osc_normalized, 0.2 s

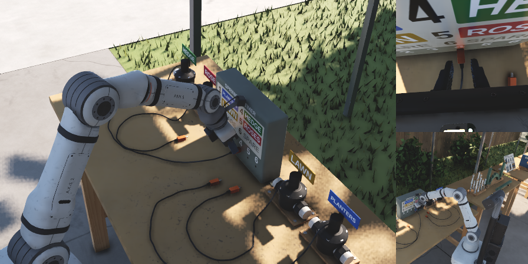R 685 -35 922, 40 -12 -91, -29 -96 0, 30. Camera -188 -801 1905, 54 56 -63, 72 -69 0

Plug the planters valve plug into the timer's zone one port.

[-0.233, -0.031, 0.064, 0.000, -0.001, -0.022, 0.43]
